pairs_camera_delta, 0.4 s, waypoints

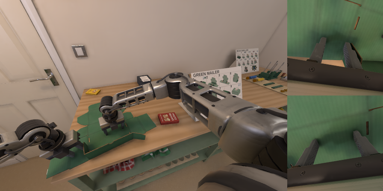R -163 192 539, -7 73 68, 88 -27 39, 79. L -300 254 437, 14 69 71, 86 -44 25, 40. Base. Head -29 35. Camera 484, 0 -82 -58

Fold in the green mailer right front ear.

R: position x=+15 y=-26 z=-28 rotation rx=-5.6 ry=-2.0 rz=+1.4 grip=-30 | L: position x=-34 y=+7 z=+23 rotation rx=-3.6 ry=-7.1 rz=+9.2 grip=+26 | base forward=+0 left=+0 turn_left=+0.0
